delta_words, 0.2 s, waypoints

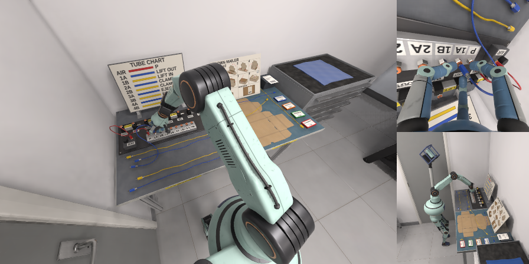R -268 638 494, -52 85 -5, -85 -52 -9, 28, tips 0 -21 146, 19 12 147, -20 12 147. Base. Head -20 53. Camera 709, 0 80 60, 100 0 0

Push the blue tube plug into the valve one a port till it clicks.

R left 6 up 4 tipaway 1 tipright 15 close 1t500500500i500499500m500499500 E502500
